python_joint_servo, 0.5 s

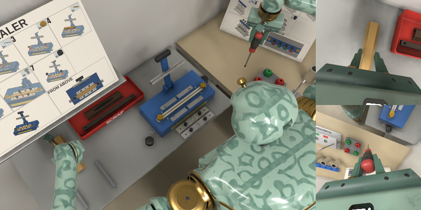R joints 154 61 -115 110 -106 129 -128, 409 -316 286, 0 0 -100, 78 63 0, 29. L joints 102 85 -103 111 -129 68 21, 501 464 38, 44 6 -90, 12 -99 0, 36. Torso joints 266. Base. Camera 1 392 1096, 41 -27 -87, -55 -83 1
right.servo_j([2.684, 1.060, -2.016, 1.921, -1.846, 2.248, -2.241])
right.gripper.move(0.029)
left.servo_j([1.783, 1.481, -1.794, 1.929, -2.257, 1.193, 0.358])
left.gripper.move(0.036)
torso.move(0.266)
base.move(0.000, 0.000, 0.000)

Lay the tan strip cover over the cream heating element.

right.gripper.move(0.000)
left.servo_j([1.847, 1.432, -1.931, 1.875, -2.245, 1.102, 0.409])
